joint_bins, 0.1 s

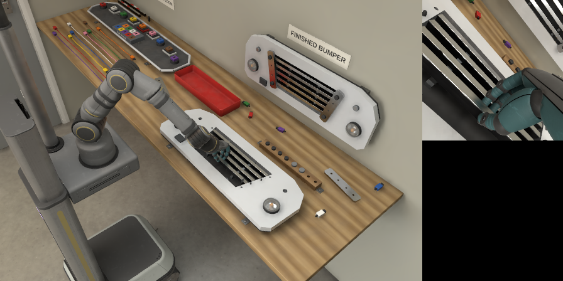R joints 40 30 -12 107 66 36 -103, 421 -293 78, 0 -1 -100, 100 0 0, 7, tips 13 30 104, 20 50 105, 5 50 105. Torso joints 573. Base. Camera -224 -1059 1162, 44 56 -70, 78 -62 0

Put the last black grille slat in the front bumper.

128 128 128 128 129 128 127 0 128 128 128 128 128 128 128 128 128 128 128 128 128
